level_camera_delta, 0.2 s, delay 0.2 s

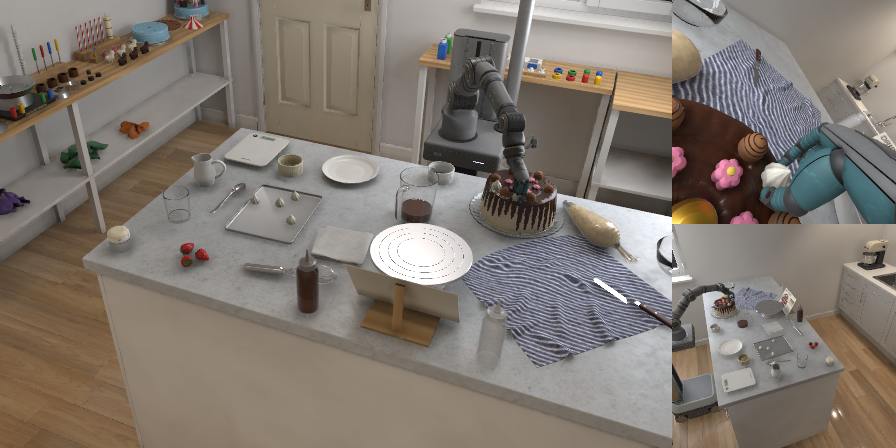R 556 1032 1654, 0 100 0, 12 0 -99, 15, tips 13 21 104, 13 59 105, 5 37 54. Base. Camera 1162, 1 57 82, 100 -1 0

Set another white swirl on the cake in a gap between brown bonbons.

R498479501500500500504t500497500i500502500m500500501
